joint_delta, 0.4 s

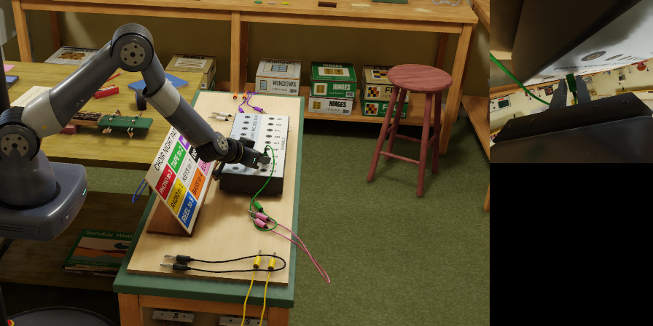R joints -15 58 83 117 35 -141, 651 281 97, 56 68 -47, -78 63 -1, 20. Torso joints 529. Base. Camera 772 -1329 998, -9 86 -49, 99 12 2

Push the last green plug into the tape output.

R500499500491494508504 B500500500
